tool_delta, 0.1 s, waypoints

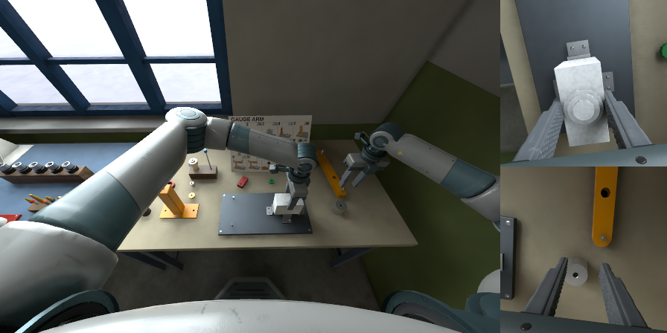R 418 594 399, 0 100 0, 100 0 2, 46. L 159 623 336, 0 100 0, -2 0 100, 55. Base. Head 0 50. Camera 735, 0 77 64, 100 0 0

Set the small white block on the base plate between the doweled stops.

R500500500500500499500 L500501508500500500490 B500500500 E500500
